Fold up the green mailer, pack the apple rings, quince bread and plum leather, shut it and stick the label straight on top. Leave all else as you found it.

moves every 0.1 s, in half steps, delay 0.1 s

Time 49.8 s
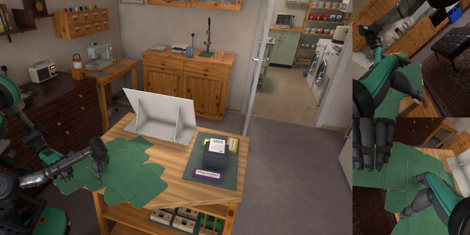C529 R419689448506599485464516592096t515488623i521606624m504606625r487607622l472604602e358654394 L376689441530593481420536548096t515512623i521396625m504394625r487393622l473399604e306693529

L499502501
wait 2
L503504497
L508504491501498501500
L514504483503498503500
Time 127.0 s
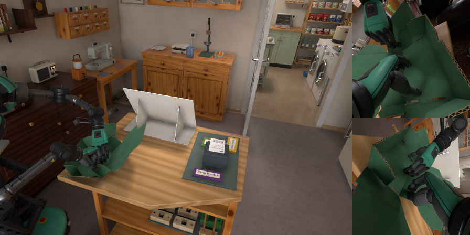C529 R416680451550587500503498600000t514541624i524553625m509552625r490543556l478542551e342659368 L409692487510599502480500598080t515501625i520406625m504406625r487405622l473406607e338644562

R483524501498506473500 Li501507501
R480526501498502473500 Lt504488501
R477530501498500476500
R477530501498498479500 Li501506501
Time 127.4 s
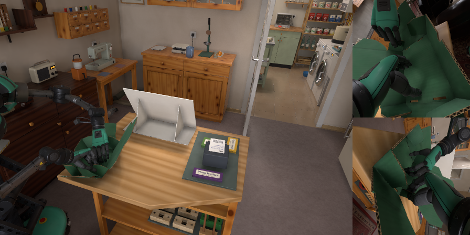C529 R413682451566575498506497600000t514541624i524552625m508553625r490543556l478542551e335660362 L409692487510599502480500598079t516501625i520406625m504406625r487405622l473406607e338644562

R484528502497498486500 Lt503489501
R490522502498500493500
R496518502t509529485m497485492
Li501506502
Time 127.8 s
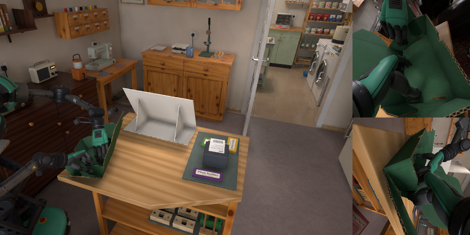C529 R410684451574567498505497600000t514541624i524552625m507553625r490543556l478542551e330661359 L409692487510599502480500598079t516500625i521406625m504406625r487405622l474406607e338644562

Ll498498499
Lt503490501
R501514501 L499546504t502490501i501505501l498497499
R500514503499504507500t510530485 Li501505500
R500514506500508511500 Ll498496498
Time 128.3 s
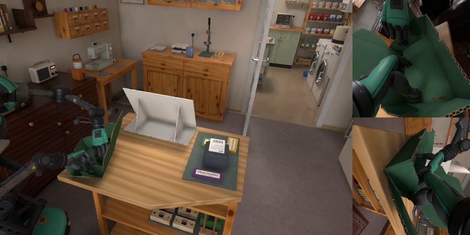C529 R410684451574567498505498600000t514541624i524552625m506553625r490543556l478542551e330661359 L409692488510599501480501598079t516500625i521407626m504406625r487405622l473406608e337644563

R499514510502516518500 Lt502491501
R499514513502522524500 Li502504500l497497499
R501514517502528524500
R503512517504532523500 Ll495496498
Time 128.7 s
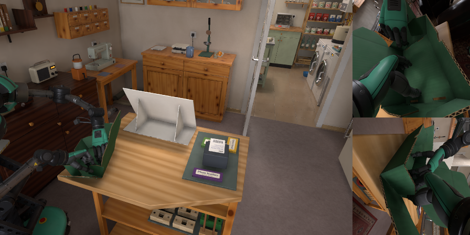C529 R409684452567574492515497599000t514541624i524552624m506553625r490543556l478542551e332663362 L409692487510599501480501598079t515501625i520407625m504406625r487405622l474405607e337644563

R503514517505534521500
R505514518505534521500
R506514520506536520500t511530485 Li502503501l494496498
R508512518506536517500 Lt503491501
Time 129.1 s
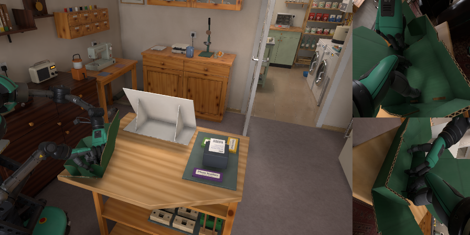C529 R410684455554582481537497593000t513541624i524552624m506553625r490543556l478542551e337668371 L409692487510599502480501598079t515501625i521407625m504406625r487405622l475405607e337644563

R509514517508534515500 Ll493495498
R508514515506530514500 Ll492495498
R507514512505524513500 Li503502501
R505514510503516508500 Lt503492501
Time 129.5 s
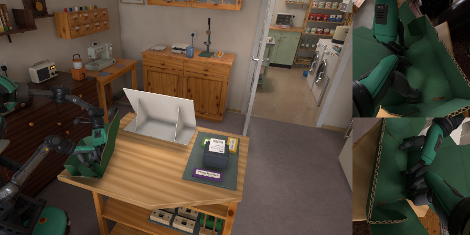C529 R411684457542587474558497582000t513541624i524551624m506554625r490543556l478542551e341671379 L409692487510599501480501598079t515500624i520407625m504406625r487405622l475405607e337644563

Rt512530485 Ll492495498
hold
Ll492495498
Lt503493501i503502500l491496498
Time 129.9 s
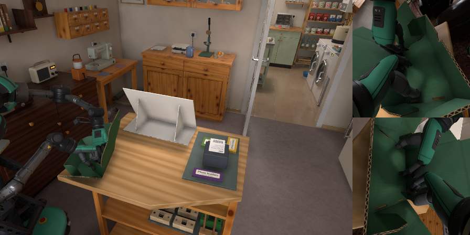C529 R411684458538588472563497578000t514541624i524551624m506554625r490543556l478542551e342671382 L409692488510599501480501598079t515500625i520407626m504406625r487405622l474404607e337644563

L502544504
R500516506 L500536506i503501500
R500518506 L502520507l491493497
R499520504 L500494508
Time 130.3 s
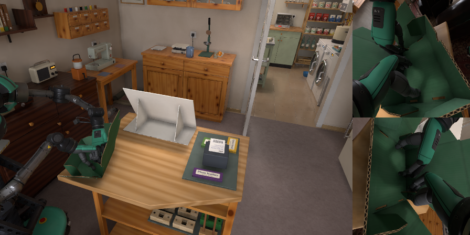C529 R411684458538588472563497578000t514541624i524551624m506554625r490543556l478542551e342671382 L409692488510599501480501598079t514499625i521406625m504406625r487405622l473403606e337644563

R499520501t513530484 L500464508t505495501
L500434506t503500500i500501500l494499499e499468513
R499516499 L496422504t499505499i498499500l498502501e499462513
L490420510497498500500t497506499l503504502e496462516
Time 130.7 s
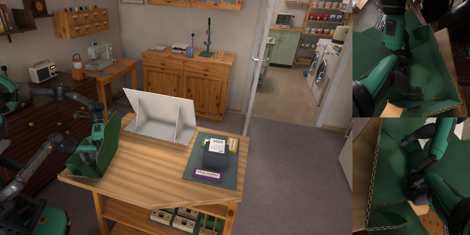C529 R411685458537589473563497578000t515541624i524553625m506553625r490543556l478542551e342672382 L408683489509600500480502598073t518495625i523407626m504406625r487405622l465398604e337642565

L487422520496498502500l506503502
L480424533492496500500l506504502
L473428543490494499500l504503501
L469434551487492499500
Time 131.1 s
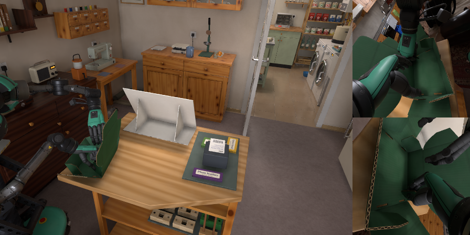C529 R411685459538589473563497578000t515541624i524553625m506553625r490543556l478542551e342672382 L405666494510599496478506597079t515500625i521406626m504406625r487405622l471403606e334635569

L468444549489492500500t500501500
L474462539490494502500
L485478525494496500500l500501501
L496492510
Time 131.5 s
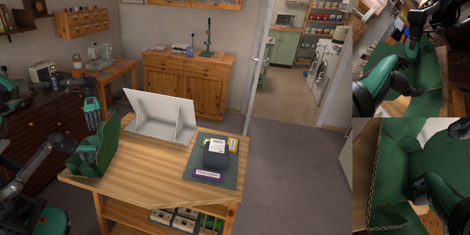C529 R411685459538589473563497578000t516541624i524553625m506553625r490543556l478542551e342672382 L399654503512599489473514595080t515501624i521406626m504406625r487405622l473404606e324633579

L500500503499500501500l500501500
hold
L501504499l500499500
Ll500501501
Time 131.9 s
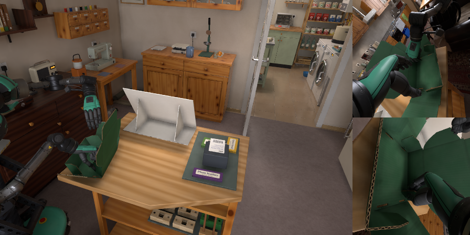C529 R411685459538589473563497578000t516541624i524553625m506553625r490543556l478542551e342672382 L398654503511599488473515595080t515501624i521406626m504406625r487405622l473405607e324633579

Rt510529485i496486494m499485493
L503504497l499500500
Rm500486494 Ll500499499
Ri497486493m503488494 L503504497
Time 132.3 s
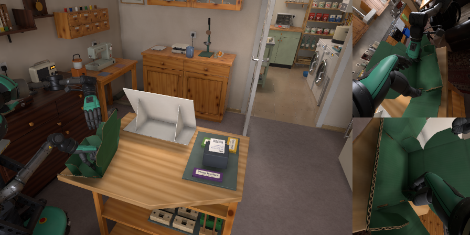C529 R411686459537589473563497578000t515541624i523553625m502553625r490543556l478542551e342672382 L399654503511599488473515595080t515501624i521406626m504406625r487405622l472406607e324633579

hold
Ll499497499
Rt509529485i497485493m501486493
Li500499500
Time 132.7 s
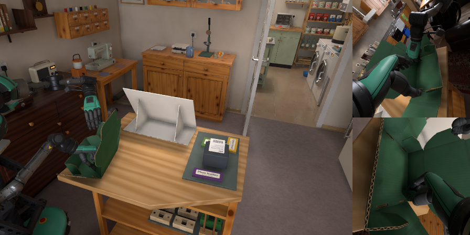C529 R411686458537589473563497578000t516541624i522554625m506553625r490543556l478542551e342672382 L399654503511599488473515595080t515501624i521406626m504406625r487405622l473406607e324633579

Rm499485492 Lt500503500i500496500m500498500r500507500l499500500
Rt507529485m496484491 Lt500507500i501493500m501494501r501534491l502519504
Rt506528486m498485492 Lt500509499i502493500m502491500r502551468l506547492
Rm500487493 Lt500508499i502493499m502491500r502542451l507554466
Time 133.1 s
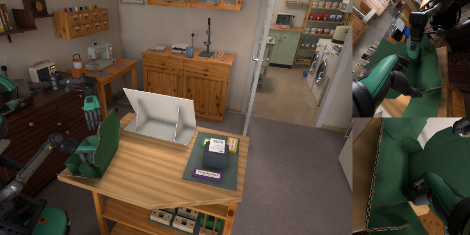C529 R411686459537589473563497578000t517541624i521554625m505553625r490543556l478542551e341672382 L399654503511599488473515595094t515508624i523398626m505400626r488441610l475429610e324633579

Lm501494499r501518459l504532450
Lr501504480l500507466
Rt507528486m504489494 Ll499498485
Lr501500498l500499497
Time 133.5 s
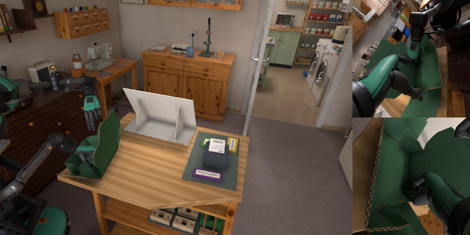C529 R411686459537589473563498578000t516541624i521554625m501552625r490543556l478542551e341672382 L399654503511599488473515595096t515512623i524395624m506394625r490460570l478461563e324633579

L502504507500498500500r500500496l501500497
Rt505528486m501487493 L503508520497496500500
L506512544493490499500r500500498e468498522
L508516570490484499500e456498530
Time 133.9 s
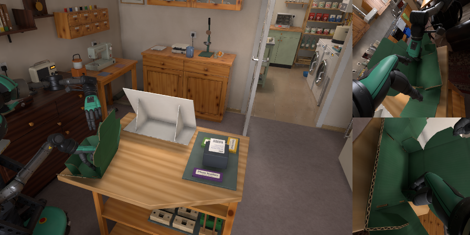C529 R411686459537589473563497578000t515542623i521554625m501552625r490543556l478542551e341672382 L399655507512598486470517594096t515512623i524395624m506394625r490460566l479461559e321633581

L510520589487480499500e443502534
L512524599484478499500e442506530
Rt505528486 L513524603483476498500e441504527
L513524603483476498500e446500523
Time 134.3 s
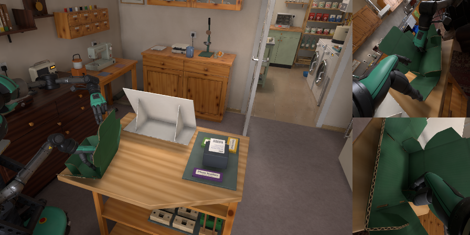C529 R411686459537589473563498578000t515542623i521554625m501552625r490543556l478542551e342672382 L401658524515597479458525587096t515512623i524395624m506394625r490460566l479461559e312634586

Rt504527486 L510534597484478499500
L511546590486480498500
L509564575490484496500
Rt503527487m504487493 L507576554493488496500
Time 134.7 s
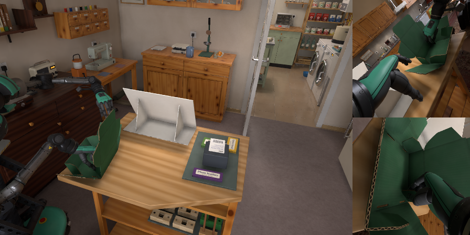C529 R411686459537589473563498578000t515542623i521554625m501552625r490543556l478542551e342672382 L404665543521594471446535576096t515512623i524395624m506394625r490460566l479461559e302635590

L502578524494492497500
L498568496
L498552482
Rt501527487 L498540476
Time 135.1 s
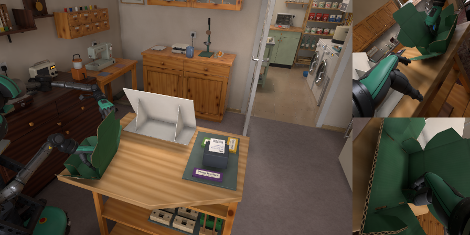C529 R411686458537589472563498577000t516541624i521554625m504551625r490543556l478542551e342672382 L404678548525592469443540572096t515512623i521395624m506394625r490460566l479461559e299639590

L498530479501502501500i503499500
Rt500528486i499482492m501491495 L497522480
Li506497499
Li507496499
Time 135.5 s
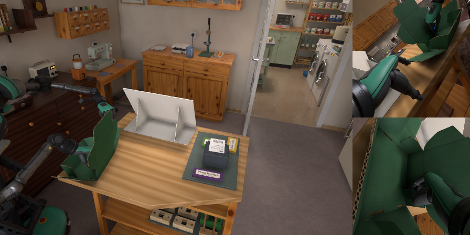C529 R411686457537589472564498577000t517540624i523555626m504549624r490543556l478542551e341672382 L404682547526591469442541570096t515512623i517397625m506394625r490460566l479461559e298640590

Rt498529486i496484493m501493496 Li508496499
L498512487i509495498
L500510492i509496499
Rt497528486m499490494 L502504504i505499499
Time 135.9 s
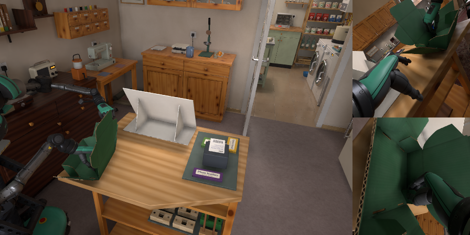C529 R411686458537589472564498577000t517541624i524554625m507551625r490543556l478542551e341672382 L404683545525592469442540571096t515512623i525394624m506394625r490460566l479461559e299640590

L503500517i499499500
R499510501 L504498525i497500500
L505498530
L505500532
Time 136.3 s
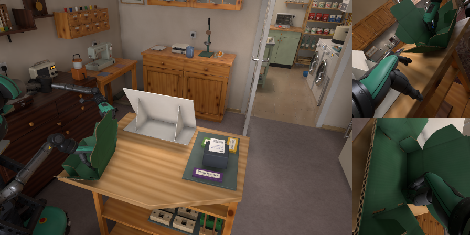C529 R411686458537589472564498577000t517541624i523554625m507551625r490543556l478542551e342672382 L404682549524592469443539572096t515512623i525394624m506394625r490460566l479461559e299640590

L505502527
L503502520
hold
L502502504
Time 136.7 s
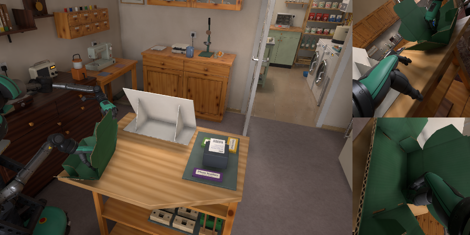C529 R411686458537589472563498577000t517541624i523554625m507551625r490543556l478542551e342672382 L405682554524592469443539572096t515512623i524394624m506394625r490460566l479461559e300641589

hold
hold
L498502493e497488503
Rt496527486 L494502486
L489500473
